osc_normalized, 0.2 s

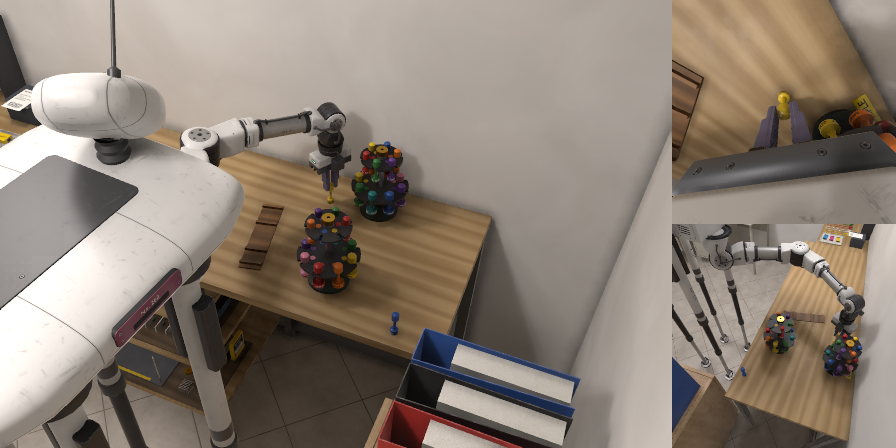R 869 -1 67, 0 1 -100, 91 -42 0, 17. Base. Camera -402 -706 1256, 65 35 -68, 48 -88 0

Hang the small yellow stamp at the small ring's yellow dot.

[-0.082, -0.043, 0.162, -0.038, 0.011, 0.014, 0.84, 0.000, 0.000, 0.000]
